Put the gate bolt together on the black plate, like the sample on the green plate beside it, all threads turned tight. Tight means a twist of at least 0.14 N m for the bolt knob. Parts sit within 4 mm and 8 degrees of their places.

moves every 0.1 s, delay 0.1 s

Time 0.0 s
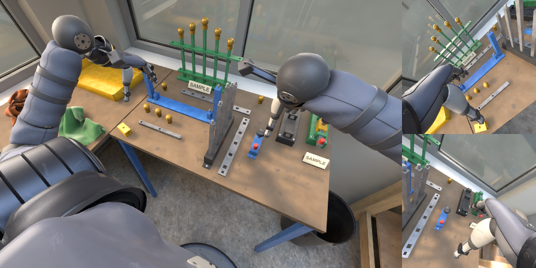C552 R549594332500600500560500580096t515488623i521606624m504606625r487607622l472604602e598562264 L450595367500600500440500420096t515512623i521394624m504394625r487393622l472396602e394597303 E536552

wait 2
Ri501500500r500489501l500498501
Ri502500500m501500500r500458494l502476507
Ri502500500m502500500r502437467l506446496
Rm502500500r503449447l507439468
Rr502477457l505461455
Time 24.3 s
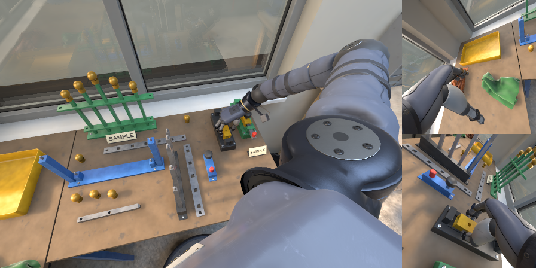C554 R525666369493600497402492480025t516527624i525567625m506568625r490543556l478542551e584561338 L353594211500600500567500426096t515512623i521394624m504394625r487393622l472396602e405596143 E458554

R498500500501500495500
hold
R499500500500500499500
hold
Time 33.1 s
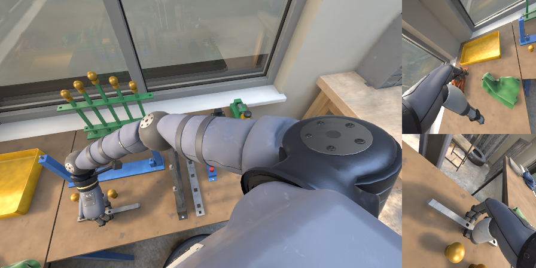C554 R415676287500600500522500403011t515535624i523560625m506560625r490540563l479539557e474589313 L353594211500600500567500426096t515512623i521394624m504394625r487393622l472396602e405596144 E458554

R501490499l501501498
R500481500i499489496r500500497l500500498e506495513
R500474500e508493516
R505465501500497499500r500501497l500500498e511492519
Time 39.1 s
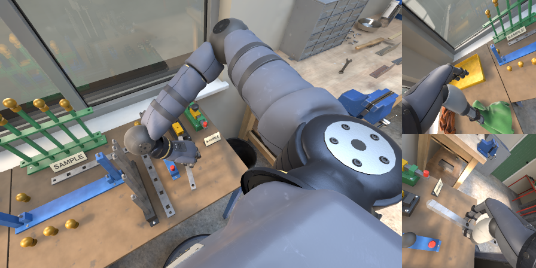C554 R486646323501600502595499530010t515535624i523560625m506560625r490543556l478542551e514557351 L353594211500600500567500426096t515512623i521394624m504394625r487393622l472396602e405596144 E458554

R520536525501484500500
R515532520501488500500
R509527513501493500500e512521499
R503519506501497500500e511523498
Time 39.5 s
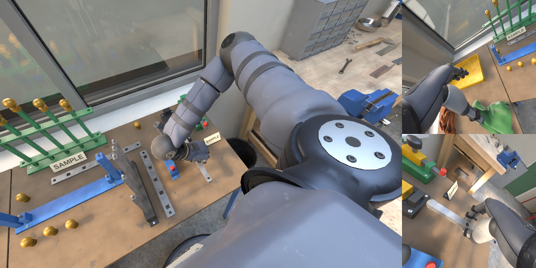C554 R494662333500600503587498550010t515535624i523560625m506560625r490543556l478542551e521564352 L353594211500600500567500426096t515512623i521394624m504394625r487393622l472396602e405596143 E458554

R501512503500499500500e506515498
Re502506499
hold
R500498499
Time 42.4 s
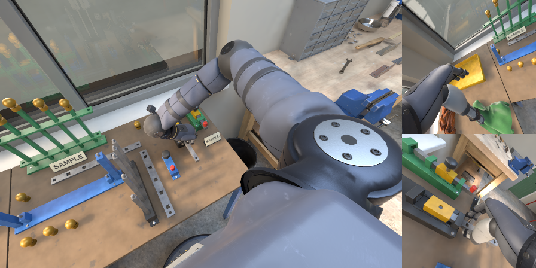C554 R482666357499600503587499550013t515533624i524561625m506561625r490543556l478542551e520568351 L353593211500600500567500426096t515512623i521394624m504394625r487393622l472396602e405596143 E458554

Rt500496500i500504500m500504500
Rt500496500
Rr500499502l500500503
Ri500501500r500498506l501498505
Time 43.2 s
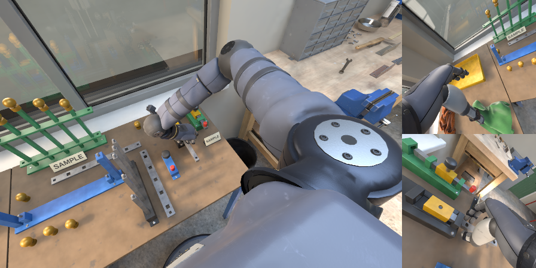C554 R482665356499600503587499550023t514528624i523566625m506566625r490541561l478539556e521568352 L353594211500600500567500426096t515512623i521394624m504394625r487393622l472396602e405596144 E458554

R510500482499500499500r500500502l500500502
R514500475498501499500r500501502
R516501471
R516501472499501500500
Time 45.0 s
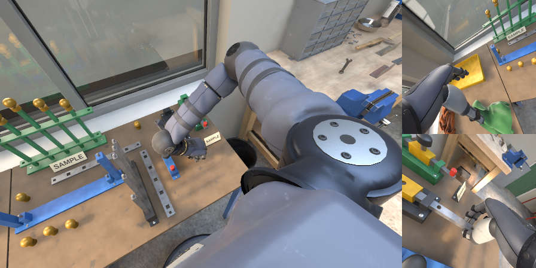C554 R491666339500600500587500549012t515534624i524560625m506561625r490540565l479539558e524569352 L353594211500600500567500426096t515512623i521394624m504394625r487393622l472396602e405596144 E458554

R498500505t503523491i498487495m499489495r500500497
R495500509r500500497l501500498
R490500517l500500498
R486500523i498488496r500500497l500500498
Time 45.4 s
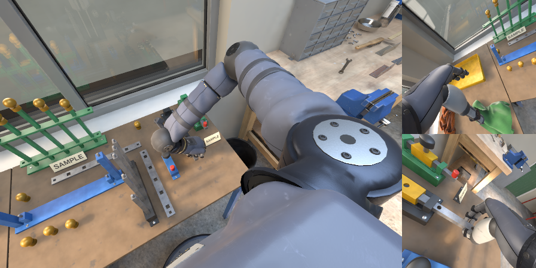C554 R490666342500600500587500549011t515534624i523560625m506560624r490540561l479540555e524569352 L353594211500600500567500426096t515512623i521394624m504394625r487393622l472396602e405596144 E458554

R485500526
R487500525m500490496r500501497l500501498
R490500519
R493501513
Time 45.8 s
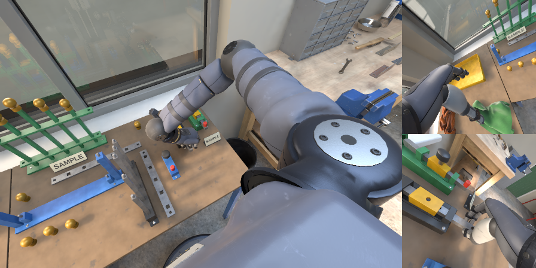C554 R484666353500600500587500549011t515534624i523560625m506560624r490540558l478541553e522568352 L353594211500600500567500426096t515512623i521394624m504394625r487393622l472396602e405596144 E458554

R494501510r500501499l500501498
R496501508
R498501504
R499501502r499501499
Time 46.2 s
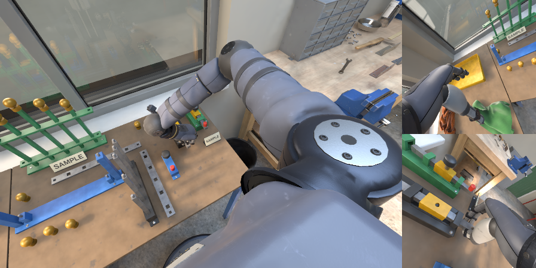C554 R482666356500600500587500549011t515534624i523560625m507560624r490541557l478542551e521569352 L353594211500600500567500426096t515512623i521394624m504394625r487393622l472396602e405596144 E458554

hold
hold
R500501500
R500501501
R500501501
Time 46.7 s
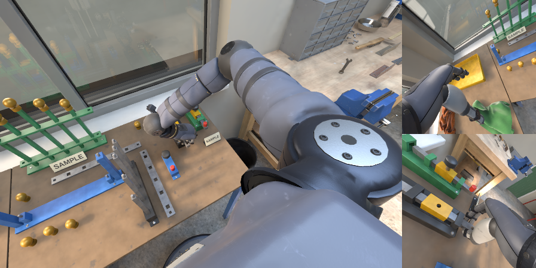C554 R481666357500600501587500549011t515534624i523560625m507560624r490542556l478542551e520568352 L353594211500600500567500426096t515512623i521394624m504394625r487393622l472396602e405596144 E458554

R500501501
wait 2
Rt502517494i499491497m499493497r500501500
Rt501506498i500497499m500497499
Rt500499500i500501500m500501500r500499500
Rt500498500i500502500m500502500r500499500
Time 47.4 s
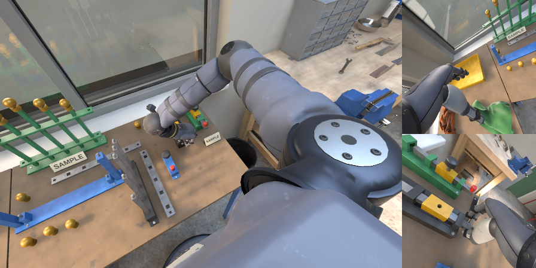C554 R481666357500600501587500549012t515533624i524560625m506560625r490543556l478542551e520568352 L353594211500600500567500426096t515512623i521394624m504394625r487393622l472396602e405596144 E458554

Rt500497500i499503500m500503500
Rt500496500i500504500m500504500
Rt500488500i500512500m500512500r500500503l500498504
Rt500488500i500512500m500511500r500499504l500499503
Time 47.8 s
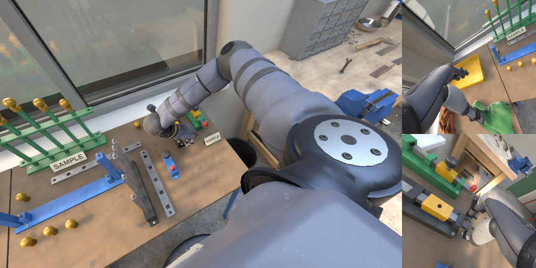C554 R481666357500600500587500549020t515529624i523564625m507565625r490542556l478542551e520569351 L353594211500600500567500426096t515512623i521394624m504394625r487393622l472396602e405596144 E458554

Rm500509501r500499507l501498506
Rl501500503
Rr500500504l500500503
Rr500500502l500500502
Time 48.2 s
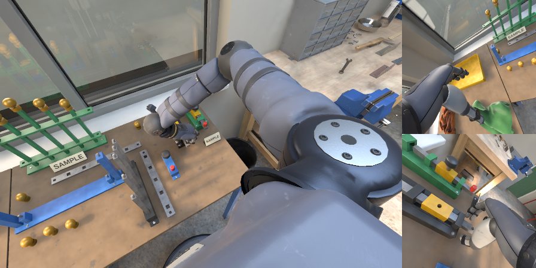C554 R481666357500600500587500549042t515519624i523575625m507575626r490541563l479540557e520569351 L353594211500600500567500426096t515512623i521394624m504394625r487393622l472396602e405596144 E458554

Rt500500501r500500502
hold
R500499500l500500501
R500495500
R500491500
R500484500l501499501
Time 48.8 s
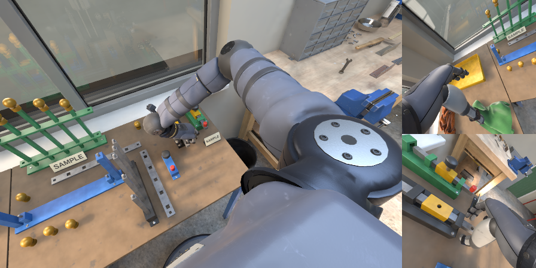C554 R481665357500600500587500549042t515518625i523575625m507575626r490541566l478540559e521568352 L353594211500600500567500426096t515512623i521394624m504394625r487393622l472396602e405596144 E458554

R499479498500502500500
R496482489500511500500
R493487480500520500500
R492490475500525499500
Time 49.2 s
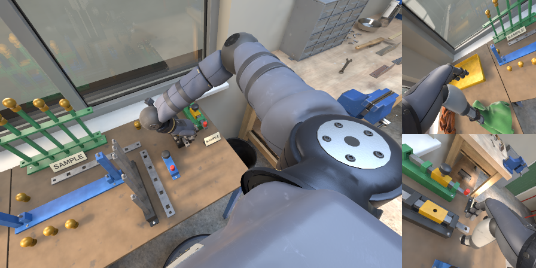C554 R481658355499600501591500542042t515518625i523575625m507575626r490541566l479539560e521565352 L353594211500600500567500426096t515512623i521394624m504394625r487393622l472396602e405596144 E458554

R491491475500526499500
R485495480499527500500
R478500485499527500500
R474504489500527500500e478509492
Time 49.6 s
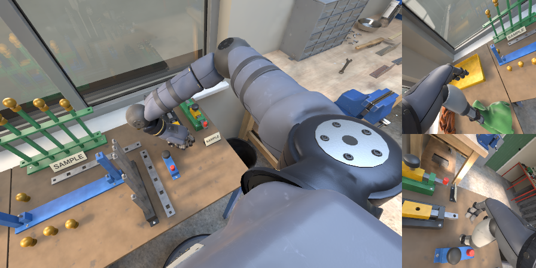C554 R476654345500600501600500504042t515518625i523575625m507575626r490541566l479539560e517567351 L353594211500600500567500426096t515512623i521394624m504394625r487393622l472396602e405596144 E458554

R473507492500526500500
R475508495500523501500
R480510497500518501500
R490515499500510501500
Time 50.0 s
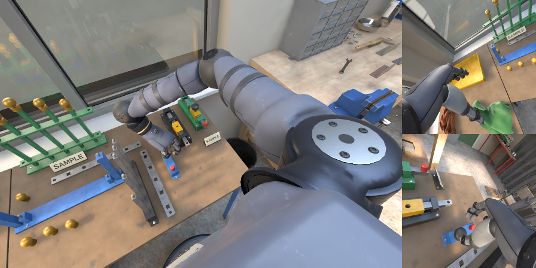C554 R465656341501600500594499466042t515518625i523575625m507575626r490541566l479539560e508572347 L353594211500600500567500426096t515512623i521394624m504394625r487393622l472396602e405596144 E458554

R497518500
R501516500500500500500
R501512500
R500507500
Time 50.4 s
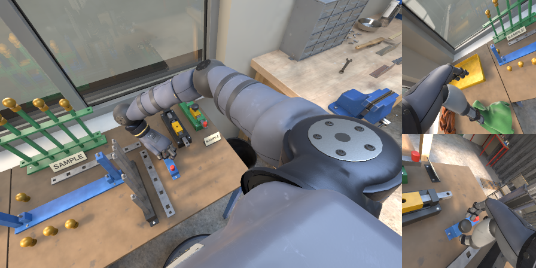C554 R462663341501600500590500457042t515518625i523575625m507575626r490541566l479539560e504577344 L353593211500600500567500426096t515512623i521394624m504394625r487393622l472396602e405596144 E458554

hold
hold
hold
Rt500509500i500492500m500491500
Rt500504499i500499500m500498499
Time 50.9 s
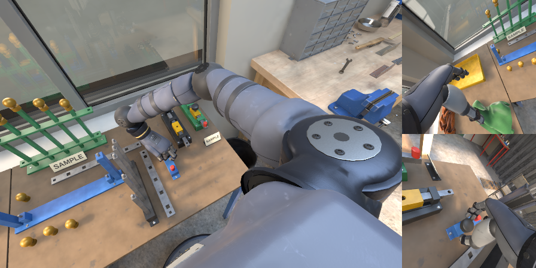C554 R462665341500600500590500457042t515518625i523575625m507575626r490541566l479539560e504578344 L353593211500600500567500426096t515512623i521394624m504394625r487393622l472396602e405596144 E458554

Rt501511498i500495499m500495498r500500499l500500498
Rt500505500i500495500m500494500r500499500l500501500
Rt500502500i500496500m500496500l500500501
Rt500502500i500499500m499500500l500500501
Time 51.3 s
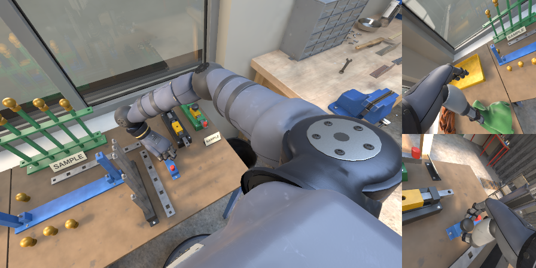C554 R462665341500600500590500457029t515526624i524570625m507570625r490540565l479539559e504578344 L353594211500600500567500426096t515512623i521394624m504394625r487393622l472396602e405596144 E458554

Rt501513497i499497499m500498498r500501498l500500498
Rt502521494i499493498m500493497r500500497l501500497
R500497500t502521494i499491498m500491497r500500497
R500493500t502521493i499488497m499488496r500500497l501501497
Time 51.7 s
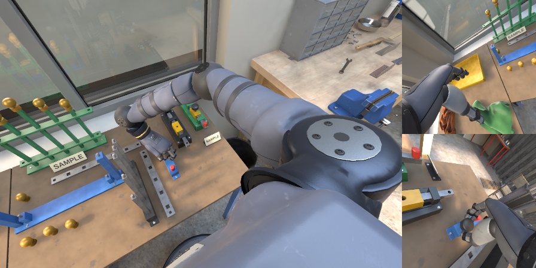C554 R462665341500600500590500457027t515528624i523570625m506570625r490540564l479539558e504578344 L353594211500600500567500426096t515512623i521394624m504394625r487393622l472396602e405596144 E458554

R500486500i499487497r500500497
R500478500r500500497l500500498
R501471501500496500500r500500497l500500498
R502466503500489500500
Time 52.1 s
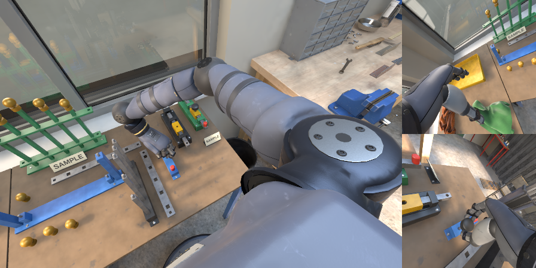C554 R462659341500600500591500457026t515528624i524569625m506569625r490540561l479540555e505575346 L353593211500600500567500426096t515512623i521394624m504394625r487393622l472396602e405596144 E458554

R503467507500481500500i498489497r500501497l500501498
R504471515500475500500
R506475522500473499500
R506479527500472499500r500501499l500501498
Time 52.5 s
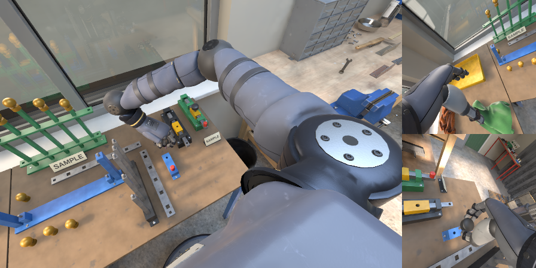C554 R463645344500600501598500483026t515528624i524569625m505569625r490541557l478541553e508565349 L353594211500600500567500426096t515512623i521394624m504394625r487393622l472396602e405596144 E458554

R506484530500472500500
R506487532500472500500
R506489532500472500500r499502499
R506490532500472500500
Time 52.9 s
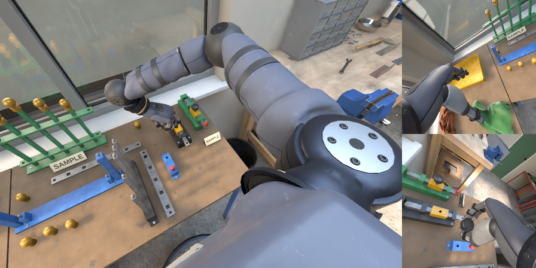C554 R466637357500600500597500525026t515528624i524569625m505569625r490541556l478542551e513557351 L353593211500600500567500426096t515512623i521394624m504394625r487393622l472396602e405596144 E458554

R507491533500472500500
R506493534500472500500
R506494534500472500500e519486503
R506495534500472500500e522487503 Le500500500
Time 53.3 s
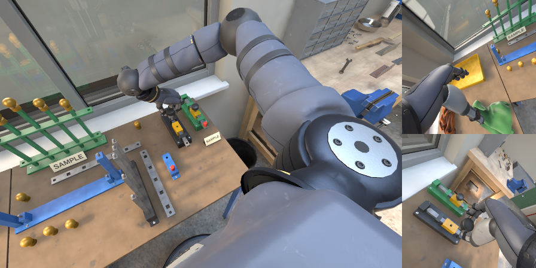C554 R468634372500600500577500563026t515528624i524569625m505569625r490543556l478542551e521552353 L353594211500600500567500426096t515512623i521394624m504394625r487393622l472396602e405596144 E458554

R506495534501472500500
R507497533501472500500
R506506521500472500500
R504518501500473500500
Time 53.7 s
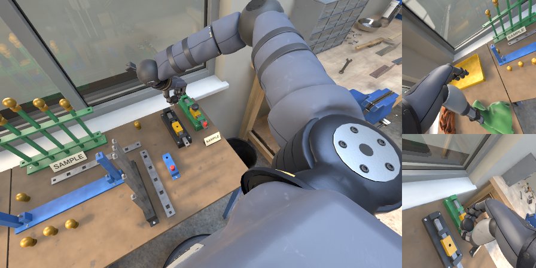C554 R471632387500600500544500590026t515528624i524569625m505569625r490543556l478542551e532548354 L353594211500600500567500426096t515512623i521394624m504394625r487393622l472396602e405596144 E458554

R501526485500473501500
R500527477500472501500e522516500
R500523476500473501500e521515500
R500519477500476500500e514510499
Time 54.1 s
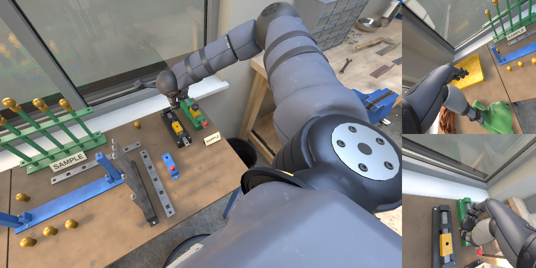C554 R472641383500600500503500600026t515528624i524569625m505569625r490543556l478542551e541552354 L353594211500600500567500426096t515512623i521394624m504394625r487393622l472396602e405596144 E458554

R500515482500482500500
R499510488500488501500
R499505493500493501500
R500502497
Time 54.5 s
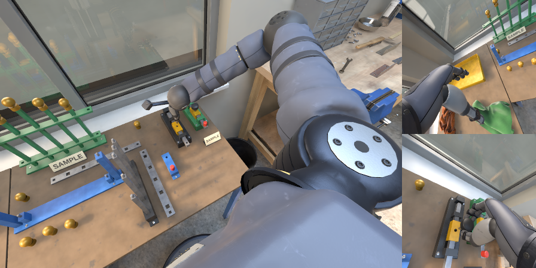C554 R472648375500600500474500597026t515528624i524569625m505569625r490543556l478542551e546554354 L353593211500600500567500426096t515512623i521394624m504394625r487393622l472396602e405596144 E458554

Rt501521493i498488497m501490497
hold
hold
R500503500
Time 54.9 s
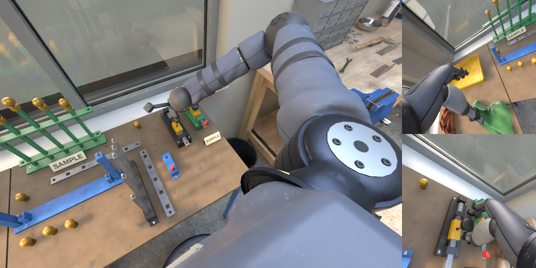C554 R472648375500600500472500596026t515528624i524569625m506569625r490543556l478542551e546555354 L353593211500600500567500426096t515512623i521394624m504394625r487393622l472396602e405596144 E458554

R499507500
R499509499
R500509500
R501509500
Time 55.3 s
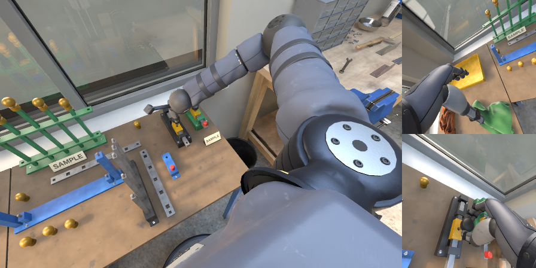C554 R471651374500600500472500596026t515528624i524569625m507569625r490543556l478542551e545556354 L353593211500600500567500426096t515512623i521394624m504394625r487393622l472396602e405596144 E458554

R500508500
R500505500
hold
hold
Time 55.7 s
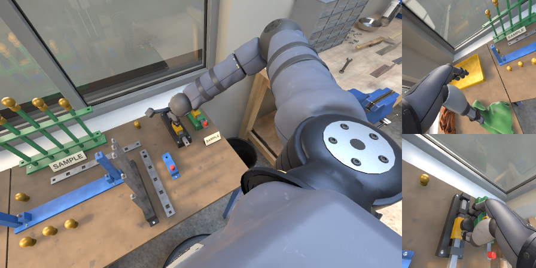C554 R471654374500600500472500596026t515528624i524568625m507569625r490543556l478542551e544558354 L353593211500600500567500426096t515512623i521394624m504394625r487393622l472396602e405596144 E458554

R500501500500511500500
R500501500500524500500
R500501500499537499500
R500501500499546499500
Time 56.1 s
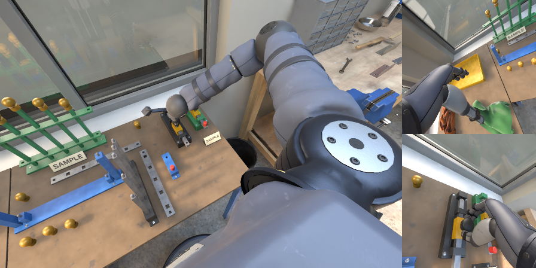C554 R471654375499600500489500599026t514528624i524568625m507569625r490543556l478542551e540559354 L353593211500600500567500426096t515512623i521394624m504394625r487393622l472396602e404596144 E458554

R500501500500551499500e463511497
R501501500500552500500
R501501500500552500500
R501500500499551500500t504522493i498489497
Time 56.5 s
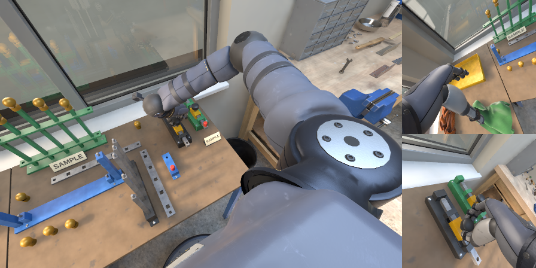C554 R471654375499600500559500580026t514528624i524568625m507569625r490543556l478542551e526565353 L353593211500600500567500426096t515512623i521394624m504394625r487393622l472396602e405596144 E458554

R501501500499551500500
R501501500500551500500
R501501500500551499500
R501500500499552500500
